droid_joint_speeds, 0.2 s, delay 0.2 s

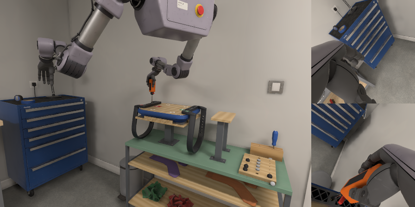R joints 29 6 80 9 -70 -15, 647 -313 1168, 6 -10 -99, 98 21 4, 34, tips 23 24 124, 23 74 126, 5 72 125, -13 68 121, -32 66 109. L joints 24 24 90 24 -77 0, 593 424 1201, 0 0 -100, -100 0 0, 96, tips 15 12 123, 26 -105 124, 5 -106 125, -16 -106 122, -40 -102 103. Torso joints 748. Base. Camera -578 481 1263, 81 -56 -17, -56 -83 2

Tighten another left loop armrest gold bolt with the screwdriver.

[0.06, 0.02, 0.03, 0.04, -0.09, -0.04, 0.79, 0.005, -0.003, 0.000, 0.000, 0.000, 0.000, 0.005, 0.003, 0.005, 0.000, 0.000, 0.000, 0.000, 0.000, 0.000, 0.01, -0.01, -0.01, 0.00, 0.00, 0.00, 0.00, 0.000, 0.000, 0.000, 0.000, 0.000, 0.000, 0.000, 0.000, 0.000, 0.000, 0.000, 0.000, 0.000, 0.000, 0.000, 0.000, 0.000, 0.000, 0.00]
